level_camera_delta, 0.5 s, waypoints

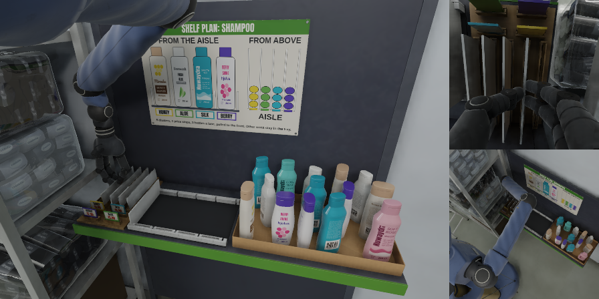R -410 534 842, 0 100 -1, -97 1 25, 0, tips 0 -11 176, 15 9 178, -15 9 177. Base. Camera 605, -1 45 90, 100 2 0

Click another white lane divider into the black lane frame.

R516427491500500500500t500527485i500478489m500480491 B500500500
